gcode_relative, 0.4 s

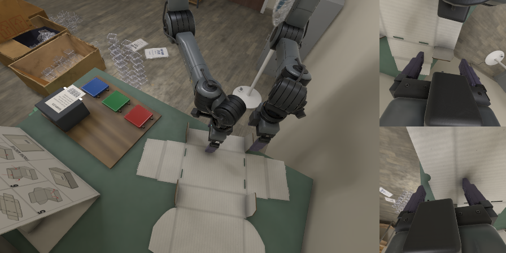R 444 -20 863, -10 -8 -99, 99 -4 -9, 94. L 454 119 934, 1 0 -100, -100 3 -1, 90. Base. Camera 770 -116 1457, -52 2 -85, -10 99 8

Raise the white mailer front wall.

T1 G91 G1 X-6.8 Y-3.4 Z-12.6
T2 G91 G1 X-1.2 Y-0.4 Z-0.5 A-0.2 B-0.1 C-0.6 S90.3
